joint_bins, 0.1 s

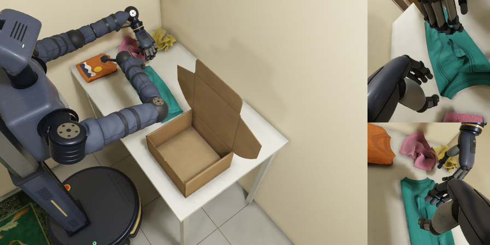R joints 72 -1 -88 86 46 -63 46, 484 193 886, 0 -1 -100, 69 72 -1, 36, tips 15 21 124, 21 72 125, 4 72 125, -12 73 122, -28 75 109. L joints 56 35 -37 53 86 -90 -80, 614 298 867, 0 0 -100, -9 100 0, 35, tips 15 -22 124, 21 -72 125, 4 -72 125, -12 -72 122, -28 -74 109. Torso joints 686. Base. Camera 79 -804 1933, 34 48 -81, 81 -58 0

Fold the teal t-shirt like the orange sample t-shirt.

129 123 128 118 136 135 112 96 128 128 128 128 128 128 128 128 128 128 128 128 128 128 128 128 128 129 127 130 127 125 94 128 128 128 128 128 128 128 128 128 128 128 128 128 128 128 128 128 128 128
